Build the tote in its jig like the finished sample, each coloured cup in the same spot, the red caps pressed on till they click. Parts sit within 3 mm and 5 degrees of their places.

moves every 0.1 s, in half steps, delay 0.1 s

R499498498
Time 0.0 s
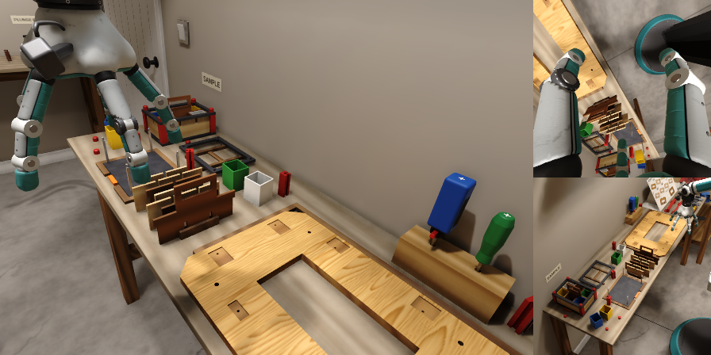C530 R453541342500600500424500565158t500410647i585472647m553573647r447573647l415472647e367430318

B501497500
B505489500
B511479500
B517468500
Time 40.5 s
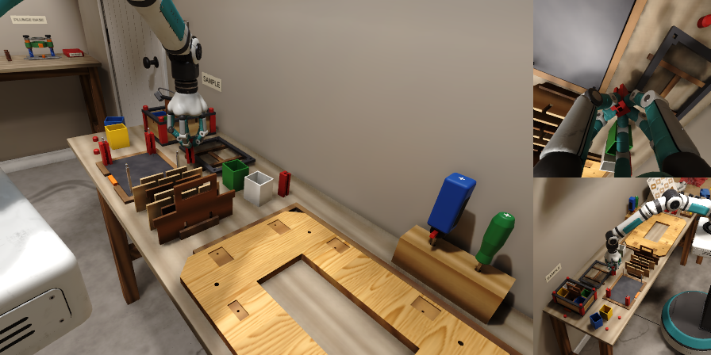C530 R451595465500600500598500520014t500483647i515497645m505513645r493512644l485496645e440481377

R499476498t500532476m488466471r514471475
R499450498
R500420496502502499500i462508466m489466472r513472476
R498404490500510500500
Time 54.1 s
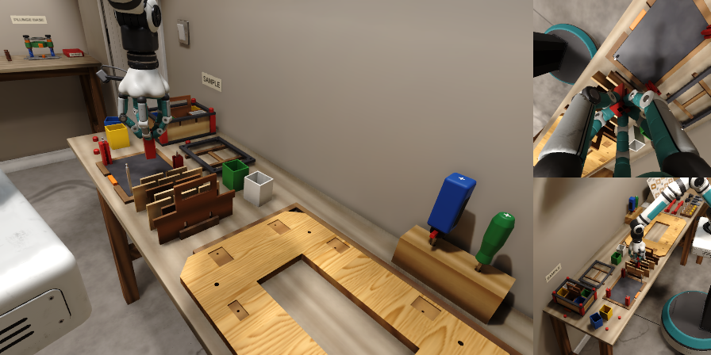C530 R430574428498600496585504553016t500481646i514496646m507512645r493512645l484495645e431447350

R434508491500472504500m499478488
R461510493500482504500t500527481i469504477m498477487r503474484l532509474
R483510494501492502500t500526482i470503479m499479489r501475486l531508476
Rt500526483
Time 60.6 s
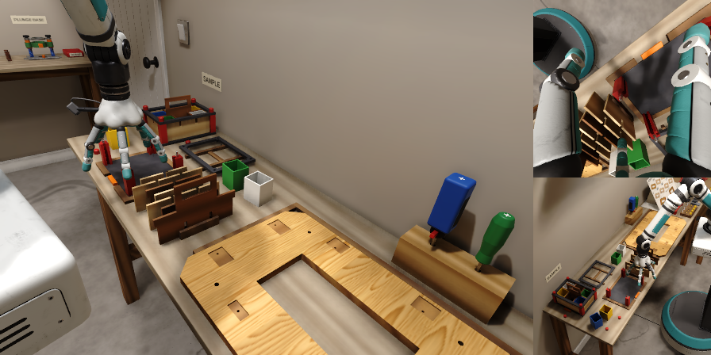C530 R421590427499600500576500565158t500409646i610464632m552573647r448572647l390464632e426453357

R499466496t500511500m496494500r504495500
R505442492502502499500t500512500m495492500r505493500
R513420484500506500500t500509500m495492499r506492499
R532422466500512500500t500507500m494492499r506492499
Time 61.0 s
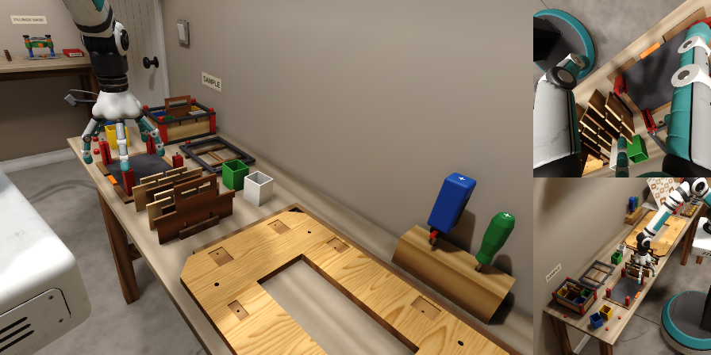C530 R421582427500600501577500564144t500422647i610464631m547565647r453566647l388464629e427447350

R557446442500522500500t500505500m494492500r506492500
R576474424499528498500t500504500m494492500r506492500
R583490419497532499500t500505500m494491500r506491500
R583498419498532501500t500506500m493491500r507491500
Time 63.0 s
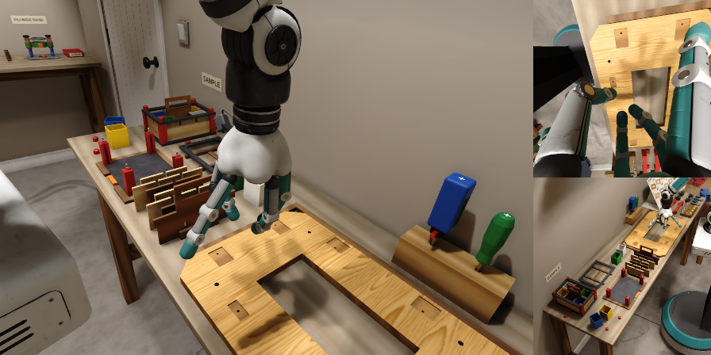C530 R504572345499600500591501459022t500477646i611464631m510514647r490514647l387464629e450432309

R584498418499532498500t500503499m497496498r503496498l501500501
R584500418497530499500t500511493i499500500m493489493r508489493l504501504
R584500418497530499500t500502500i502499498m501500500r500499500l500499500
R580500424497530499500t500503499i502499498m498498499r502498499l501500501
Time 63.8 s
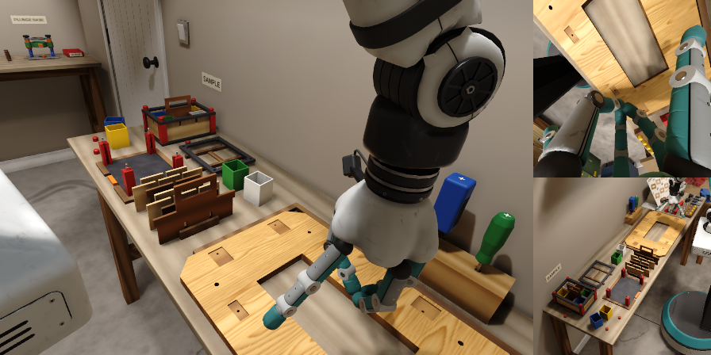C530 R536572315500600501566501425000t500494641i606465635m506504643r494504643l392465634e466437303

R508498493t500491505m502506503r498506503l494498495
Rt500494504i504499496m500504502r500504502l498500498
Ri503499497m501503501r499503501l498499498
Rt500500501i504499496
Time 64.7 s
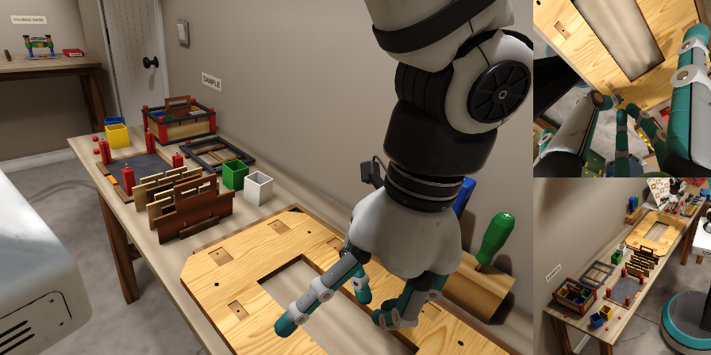C530 R538572314500600500564500423012t500486647i610464632m508511646r491511646l388463629e467437303

hold
B500502500
B501506500
B502513500
B503521500
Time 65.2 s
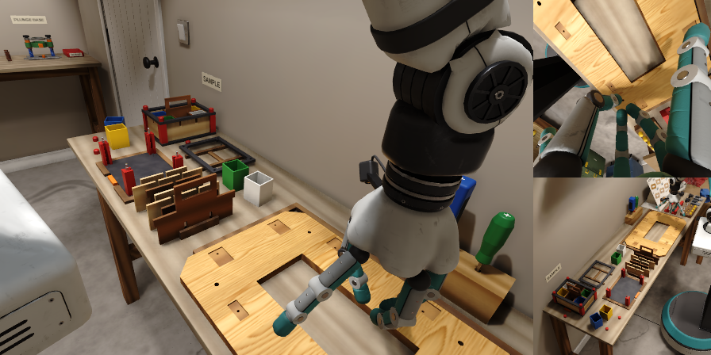C530 R537572314500600500564500424012t500486647i610464632m508511646r491511646l388463629e465437304

B504529500
B505535501
B506541501
B507547501
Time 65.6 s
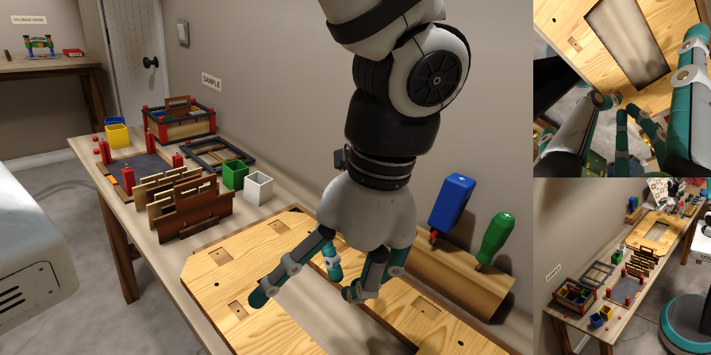C530 R528572325500600500565500424012t500486647i610464632m508511646r491511646l388463629e455437316

B508552500
B509557500
B509561501
B509565501
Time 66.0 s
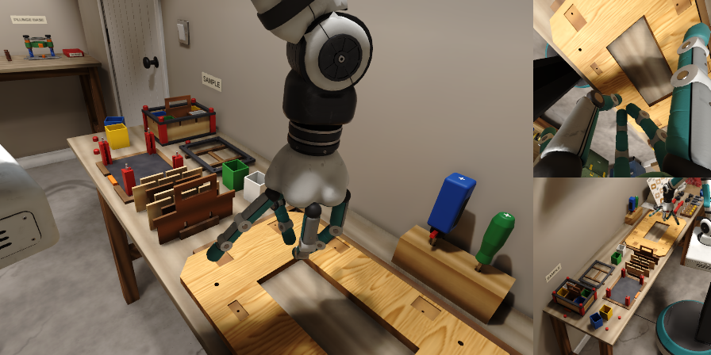C530 R513572342500600500565500424012t500486647i610464632m508511646r491511646l388463629e439437334

B510568501
B510570501
B510571501
B510572501
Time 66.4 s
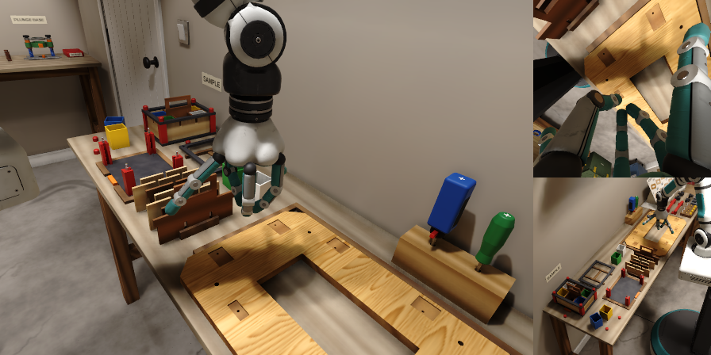C530 R493572365500600500565500424012t500486647i610464632m508511646r491511646l388463629e419437357

B511572501
B511572501
B510570501
B510568501
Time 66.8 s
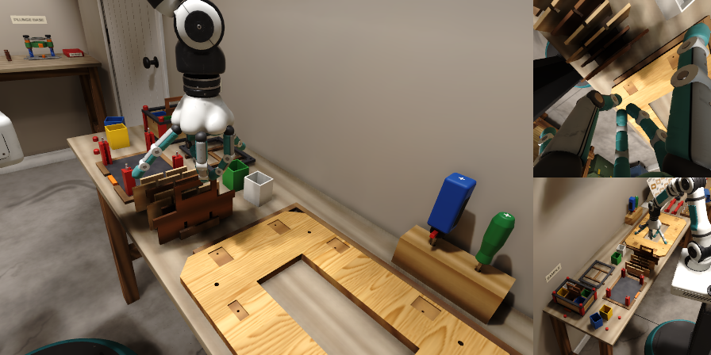C530 R472572389500600500565500424012t500486647i610464632m508511646r491511646l388463629e399437380

B510565501
B509562500
B508558500
B508553501
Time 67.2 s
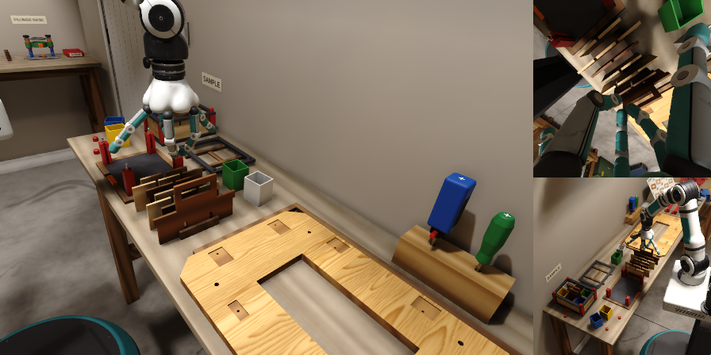C530 R453572410500600499565499424012t500486647i610464632m508511646r491511646l388463629e381437401

B507547501
R501500497 B506541500
B505535500
B504529501
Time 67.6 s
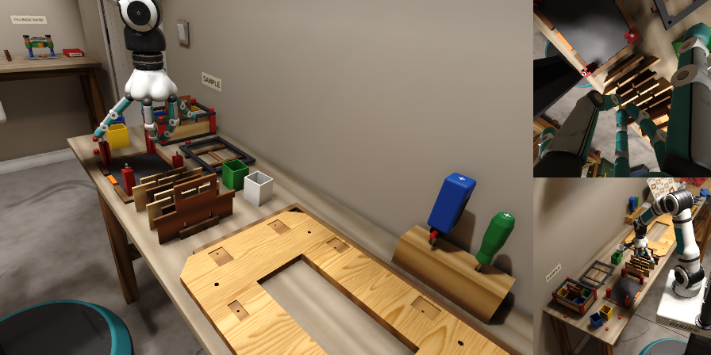C530 R440572425500600499565499424012t500486647i610464632m508511646r491511646l388463629e368437414

B503522501
B502515500
B501507500
hold
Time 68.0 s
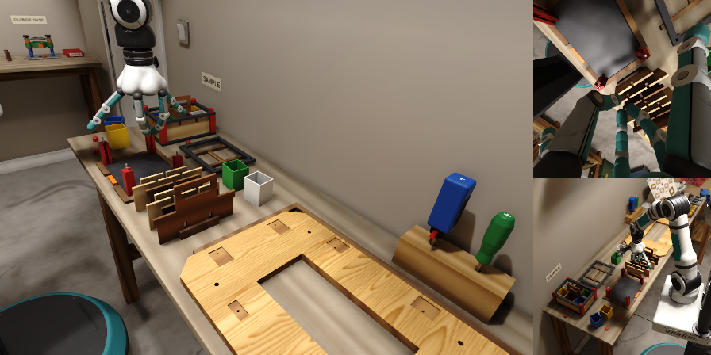C530 R434572432500600499565499424012t500486647i610464632m508511646r491511646l388463629e364437420

hold
hold
hold
hold
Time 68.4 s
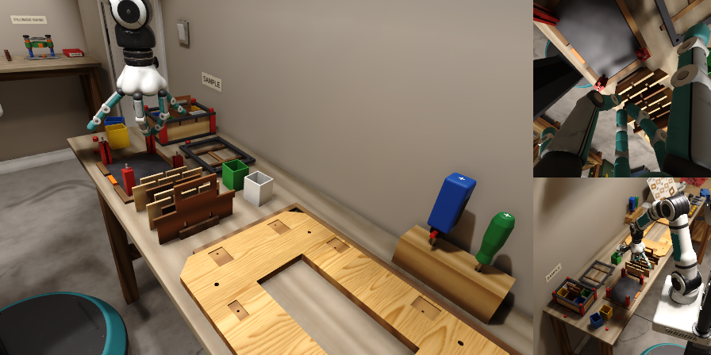C530 R435572432500600500565500424012t500486647i610464632m508511646r491511646l388463629e364437420

hold
hold
R502514495
R506532489
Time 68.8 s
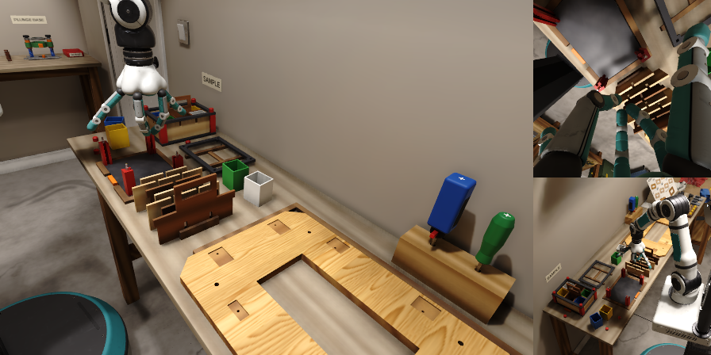C530 R434573432500600500565500424012t500486647i610464632m508511646r491511646l387463629e365438420

R513554482
R518564480500502500500
R517560483
R511546485
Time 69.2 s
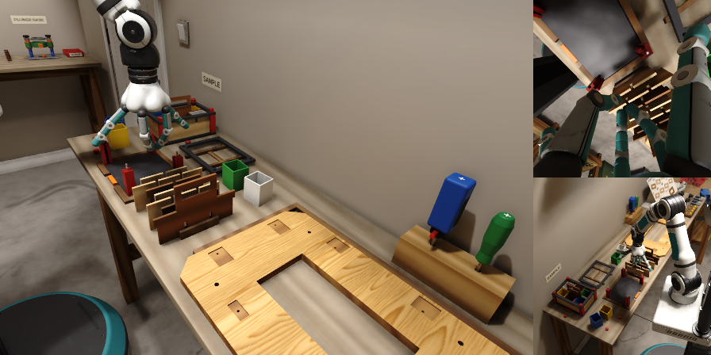C530 R438585428499600500565500424012t500486647i610464632m508511646r491511646l387463629e375444420

R506528489
R502516493
hold
hold
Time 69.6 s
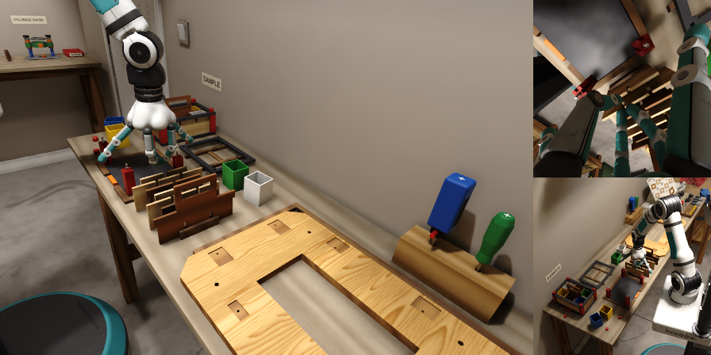C530 R439590426500600500565500424012t500486647i610464632m508511646r491511646l387463629e379446419

hold
hold
hold
R498498501
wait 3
R497514499
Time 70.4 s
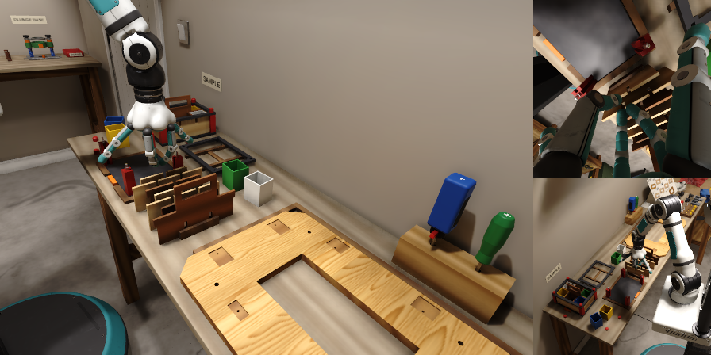C530 R439590427500600499565500424012t500486647i610464632m508511646r491511646l387463629e379446420

R499530498
R499538498
R499536498
R499528498
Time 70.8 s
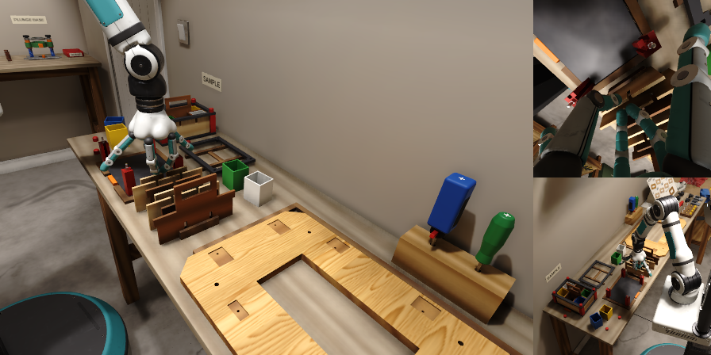C530 R439598427500600499565500424012t500486647i610464632m508511646r491511646l387463629e384450420

R497518499
R497506499501500497500
R497500499
hold
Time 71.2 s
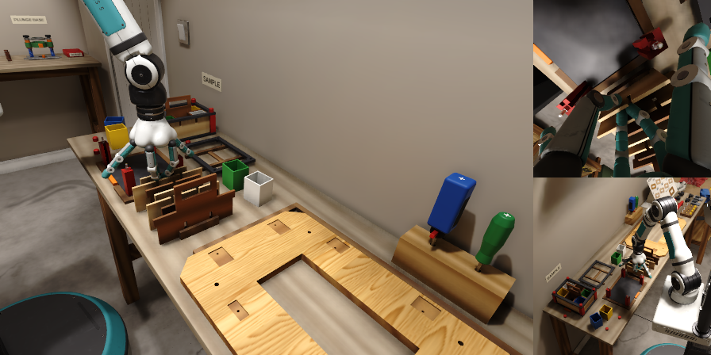C530 R439600426500600500565500424012t500486647i610464632m508511646r491511646l387463629e385451420

hold
Rt500503500i503499497m498498500r502498500
Rt500505500m497497500r503497500
Rt500505500m497496500r503497500
Rt500505500m497496500r503496500
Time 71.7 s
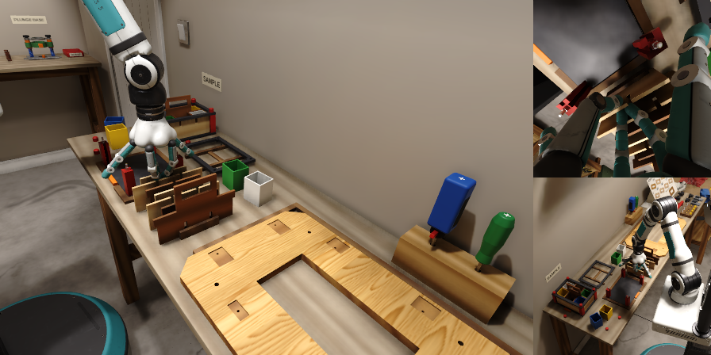C530 R439600426501600500565500424007t500489647i610464631m507509647r493509647l387463629e385451420

Rt500505497i502499498m497496497r503496497
Rt500517489i499500500m491487490r510488490l504501504
Rt500526479i497501503m485480482r515480482l506502505
Rt500528476i495502505m484478479r516479480l506502505
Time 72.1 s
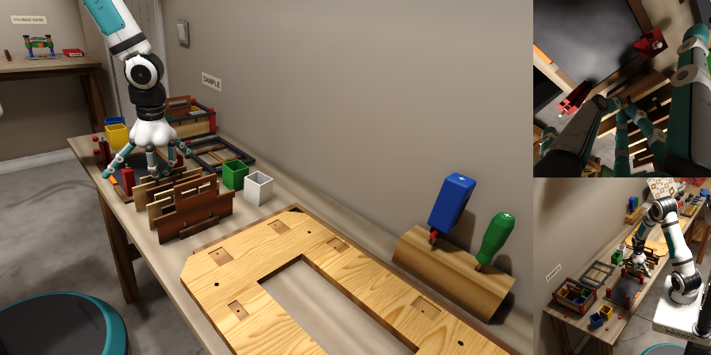C530 R439600427500600500565500424003t500492646i608465634m506508646r494508646l390464632e385451420

Rt500528477i495502504r516478480l506502505
Rt500527478i495502504m484478480l506502505
R497488499i496501502l506502504
R497468499r515479481l506502504
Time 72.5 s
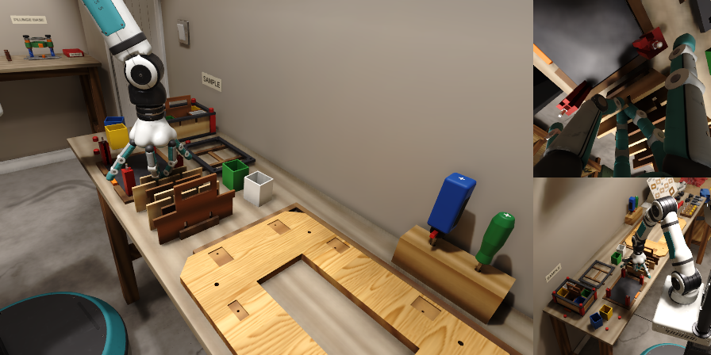C530 R439600426501600500565500424002t500492645i600468640m506508646r494508646l398467638e385451420

R497460499l506502504
R497466499i502499499l507502504
R498478501l507502504
hold
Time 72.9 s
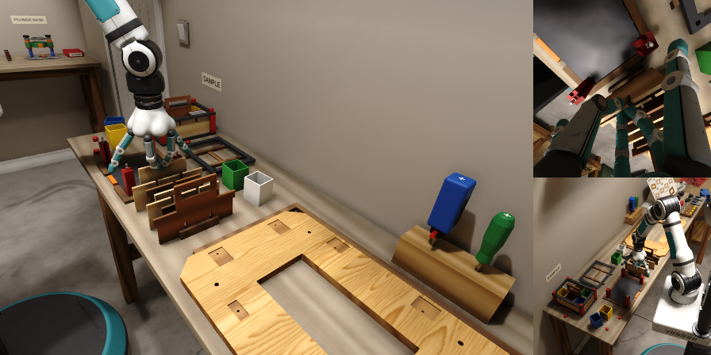C530 R439593427501600500565500424002t500492645i598468641m506508646r494508646l406469643e380447420

Rl504502502
hold
hold
R499480498l502500501
R497458499
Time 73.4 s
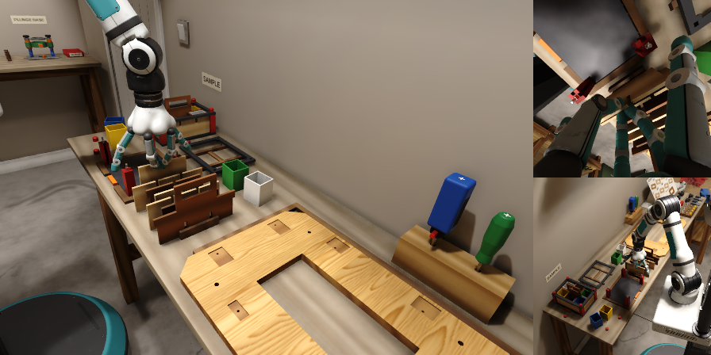C530 R439593427500600500565500424002t500492645i600467640m506508646r494508646l409471645e379447420

R496432500
R490418506
R471428524502500499500
R452456542504500500500
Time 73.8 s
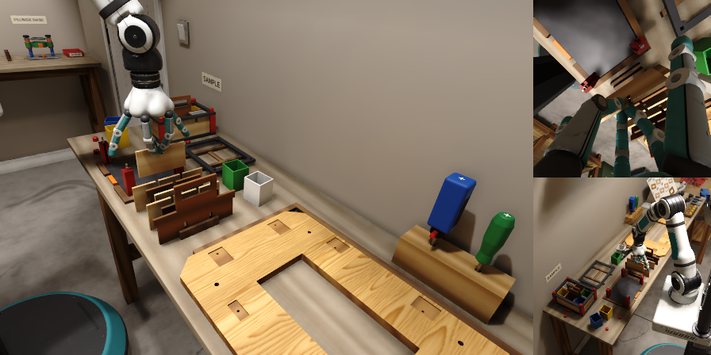C530 R438578428501600500565499424002t500492645i600467640m506508646r494508646l411471645e368439419

R455494539
R471520524502498499500
R487526511
R497518503
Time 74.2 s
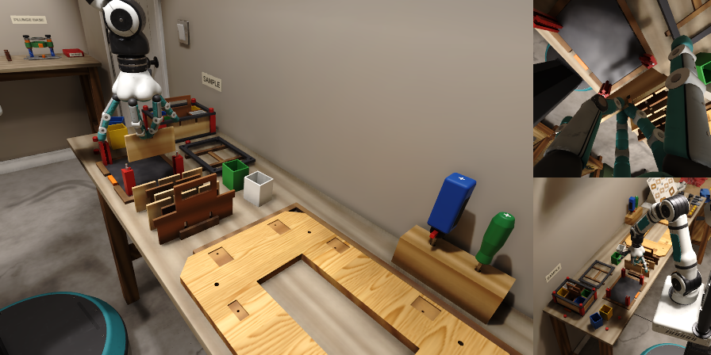C530 R430578435501600502565501424002t500492645i600467640m506508646r494508646l411471645e365438421

R497508499
hold
hold
hold
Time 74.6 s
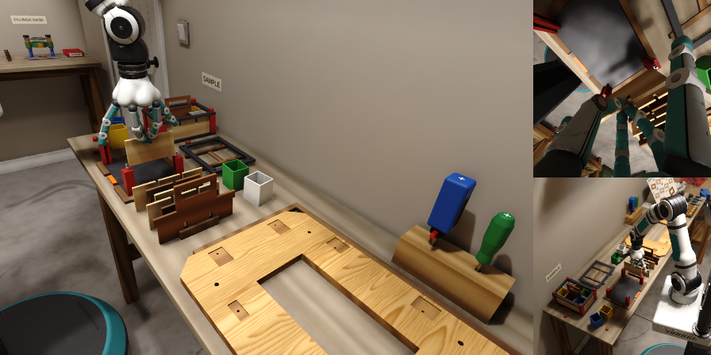C530 R430580435501600502565501424002t500492645i600467640m506508646r494508646l411471645e366438421

hold
R499502498
R499506498
R499506498500502500500
hold
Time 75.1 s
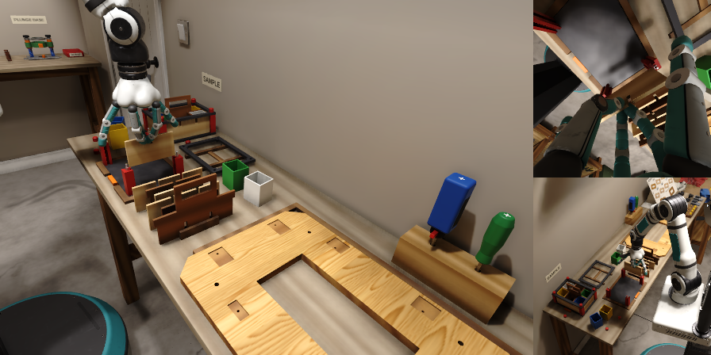C530 R430581435501600502565501424002t500492645i600467640m506508646r494508646l411471645e366439421

hold
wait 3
R500502500499498498500
R500506500
R497508499
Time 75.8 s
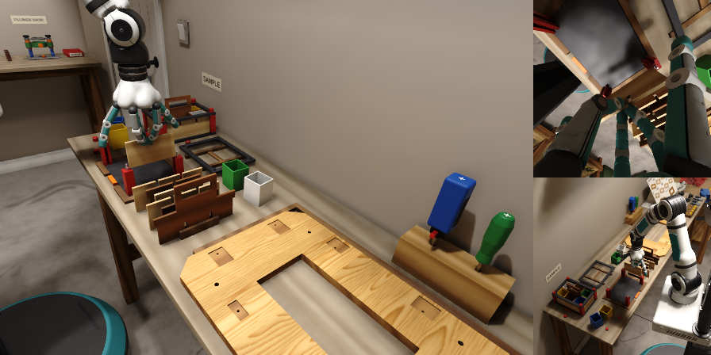C530 R430581435502600502565500424002t500492645i600467640m506508646r494508646l411471645e367439421

R497506499
R499506498
R499504498
hold
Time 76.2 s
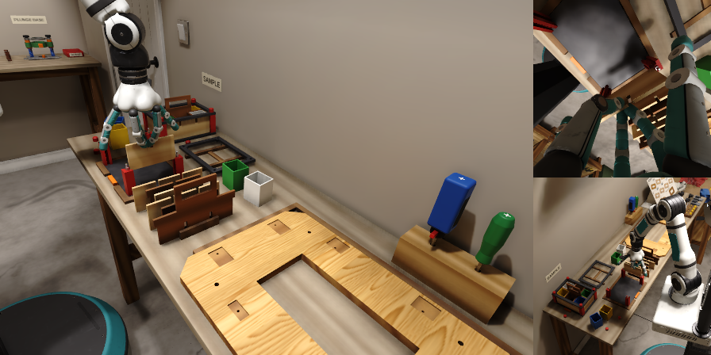C530 R430583435502600502565500424002t500492645i600467640m506508646r494508646l411471645e368440422

hold
R497520499
R499544498
R499562498
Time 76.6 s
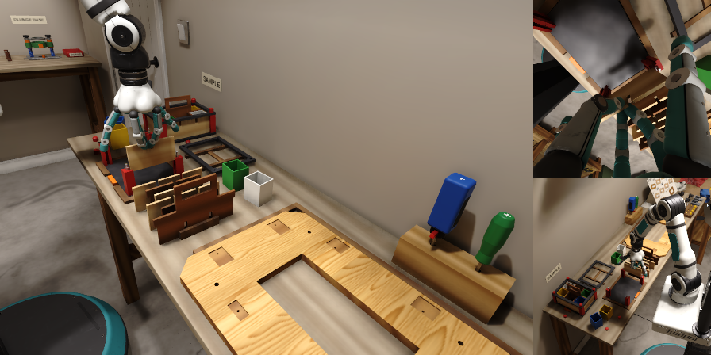C530 R430586435502600502565500424002t500492645i600467640m506508646r494508646l411471645e372442422

R500564500498500501500
R500550500
R499530498500500500500
R497512499
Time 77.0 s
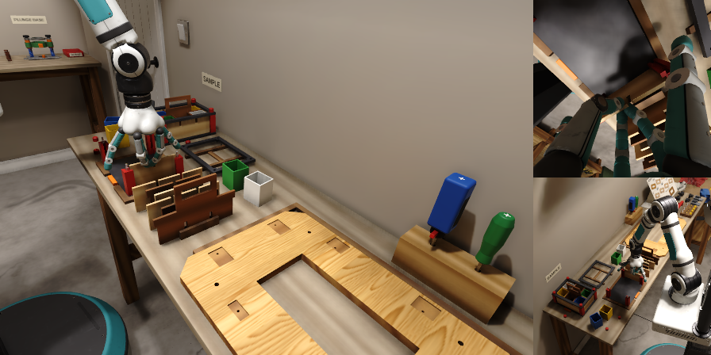C530 R430598435501600501565500424002t500492645i600467640m506508646r494508646l411471645e380448424

R497502499
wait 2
Rt500515491m491488491r508488492
Rt500501500m500499500r500499500
Rt500499500m500501500r500501500
Rm500500499
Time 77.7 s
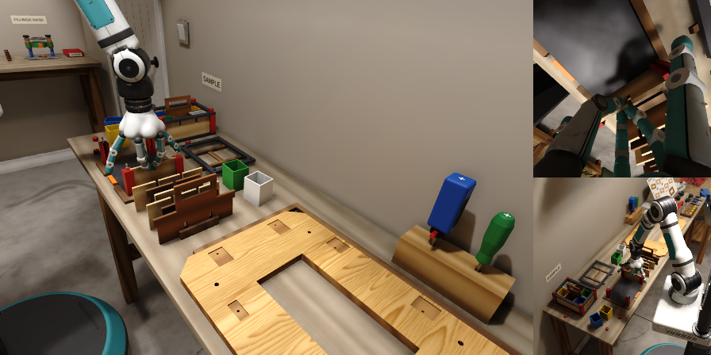C530 R430599435501600501565500424005t500491647i600467640m506509647r493509647l411471645e380448424

Rt500500499m500500499r500500499
Rt500500499m500500499r500500499
Rt500499499m500501499r500501499
hold
R499490498
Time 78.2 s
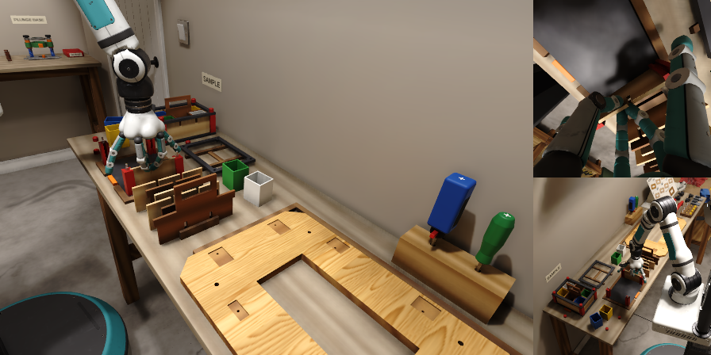C530 R430599435501600501565500424008t500489645i600467640m507510646r493510646l411471645e380448424

R499474498
R507456491i502500499l497499499
R523442481t500499501i507498494m500500501r500500501l487496493
R544450468498502501500t500498501i506498495m501501501r499501501l484495490
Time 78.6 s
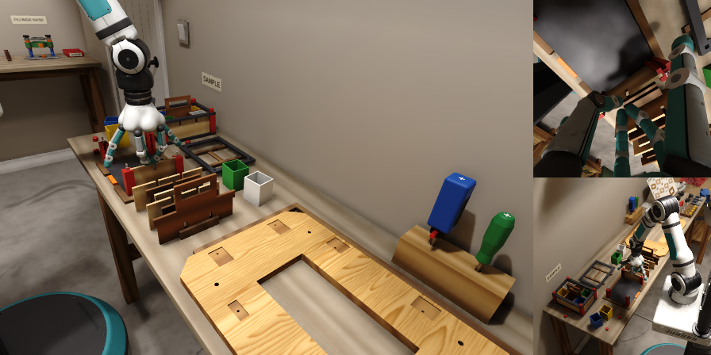C530 R432591433501600501565500424009t500488646i602467639m508511646r492511646l406469643e375444422

R562472455499502503500l485495489
R564494454i511497491l489496491
R548508464t500499500l492498493
R530512478i508497493l495499496
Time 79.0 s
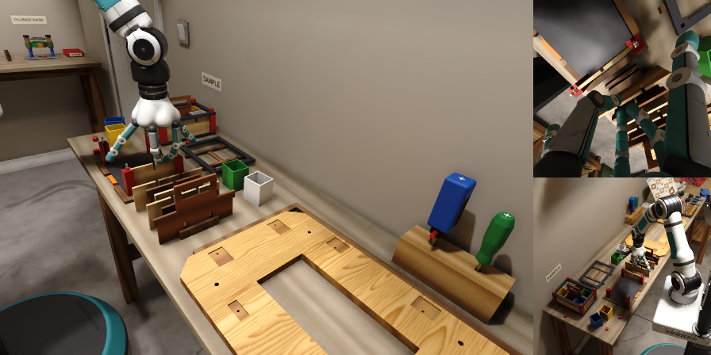C530 R445589425500600501565501424012t500487646i609465633m508511647r492511647l390464632e380447418

R513510489497500499500
R503506497i502499498
hold
hold
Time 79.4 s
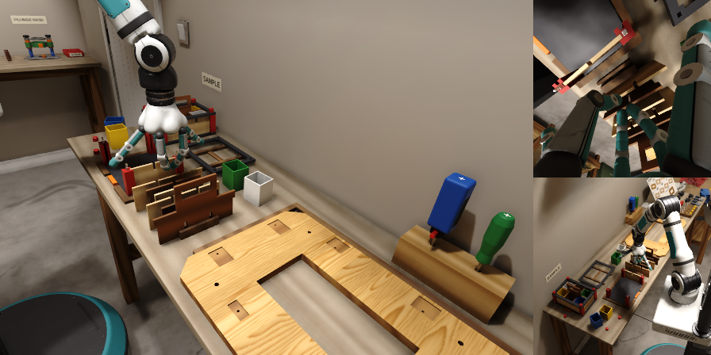C530 R447591424500600500565500424012t500486646i612463629m508511647r492511647l387464630e382449418

hold
R497514499l500500499
R497530499
R499538498
R499536498
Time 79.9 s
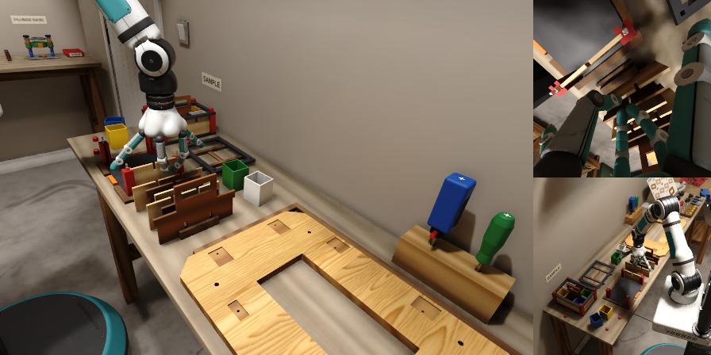C530 R447595423500600500565500424012t500486646i613463629m508511647r492511647l388464630e386452418

R497528499l500500501
R497518499
Rl500500501
hold
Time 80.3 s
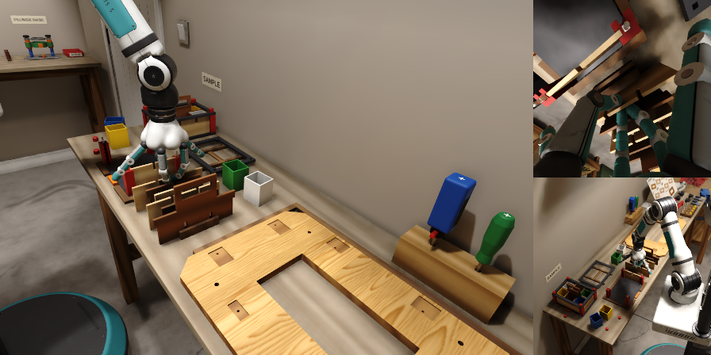C530 R447601423500600500565500424012t500486646i613463629m508511647r492511647l387464629e389454419

hold
Rt500503501m498497500r502497500
Rt500504501m497496500r503496500
Rt500505500m497496500r503496500
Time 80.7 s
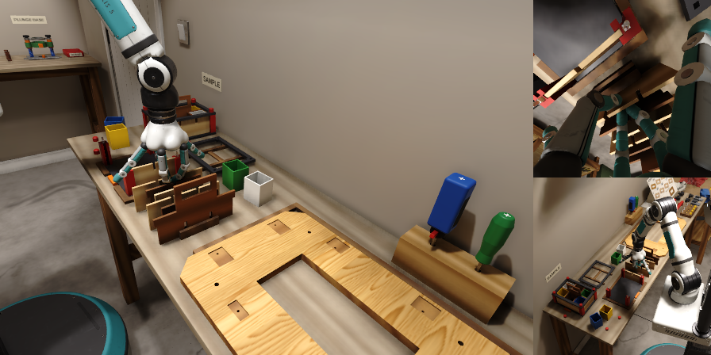C530 R447600423500600500565500424010t500487647i613463629m508510647r492510647l389464631e388454419

Rt500506499m496495499r504495499
R498500501t500506497m496495497r504495497
Rt500517488i498501502m490487489r510487489l501500501
Rt500527479i495502505m485479481r516479481l504501503
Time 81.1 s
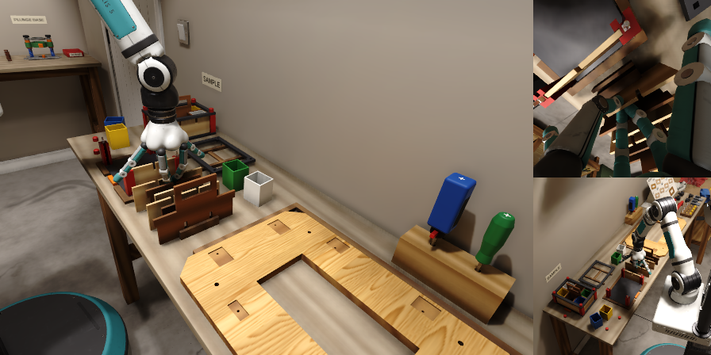C530 R447601423500600500565500424004t500490647i613463629m506508648r494508648l389464631e389454419

Rt500529475i493502506m483477478r517477478l507502506
Rt500529476i493502506m483478479r517478479l506502505
Rt500528477i494502505l506502505
R497486499t500528478i494502505l505502504
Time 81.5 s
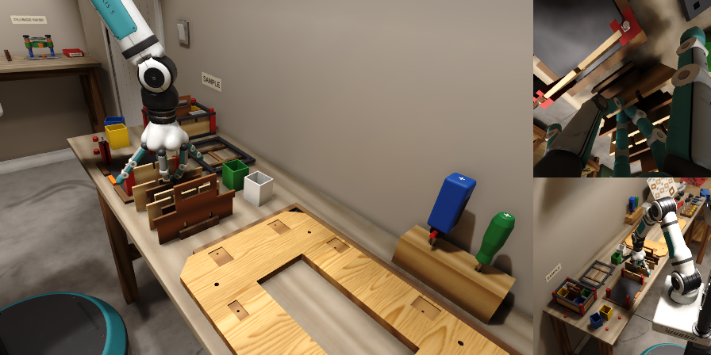C530 R447601424500600500565500424002t500492646i606466636m506508646r494508647l395466636e389454419

R497468499
R497460499
R497466499
R497478499
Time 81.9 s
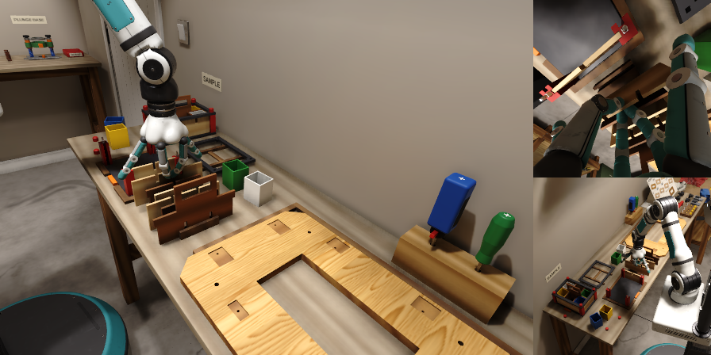C530 R447595423501600500565499424002t500492646i601467639m505508646r494508647l399468639e385451418

R497490499
hold
hold
R497476499
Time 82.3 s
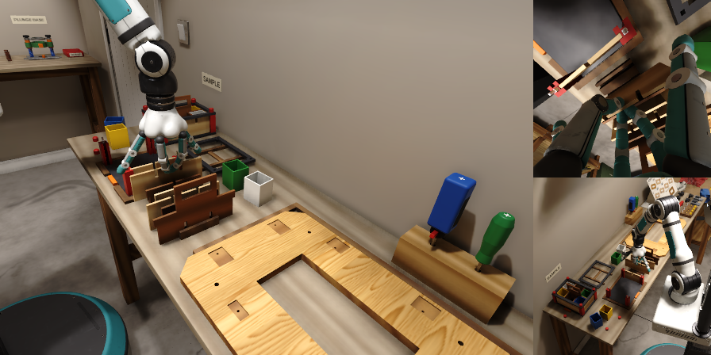C530 R447593423500600500565500424002t500492646i601467640m505508646r494508647l399468640e384450418

R497452499
R496420500500498500500
R490404502500492500500
R473414513500472500500
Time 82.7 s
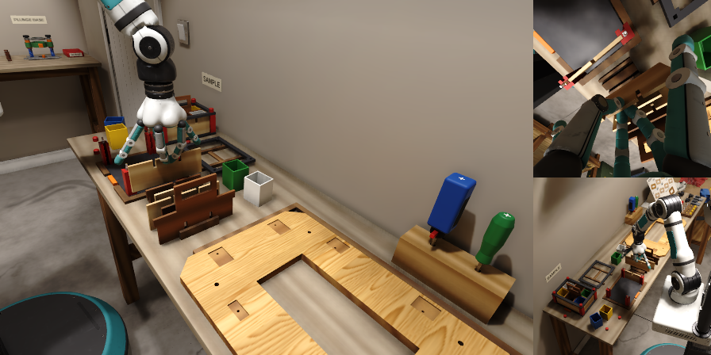C530 R446581423500600500566499425002t500492646i601467640m505508646r494508647l399468640e374443417

R452442525500452500500
R439470530500440500500
R435490531500434500500
R435498531501432502500
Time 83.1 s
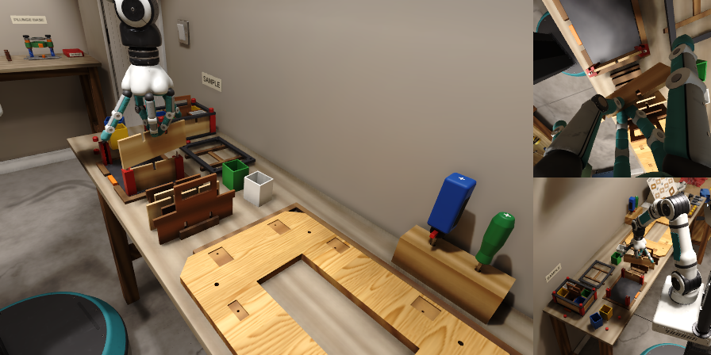C530 R436570429501600500588499453002t500492646i601467640m505508646r494508647l399468640e362437419

R435500531501432502500
R437498531500432500500
R435498531500432500500
R435498531501434502500
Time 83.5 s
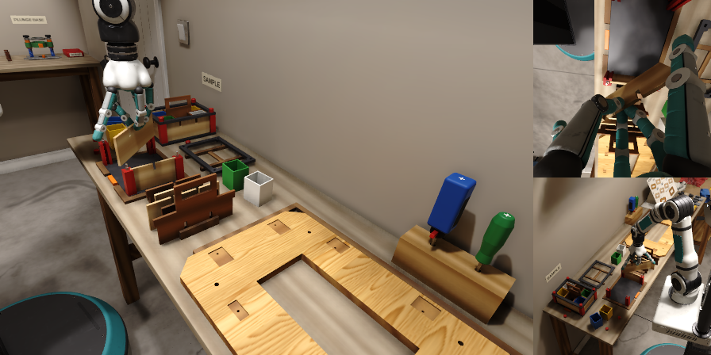C530 R422571436501600500600499502002t500492646i601467640m505508646r494508647l399468640e353433420

R435500531501434502500
R439506530502434499500
R442514528502438499500
R457530521500454500500
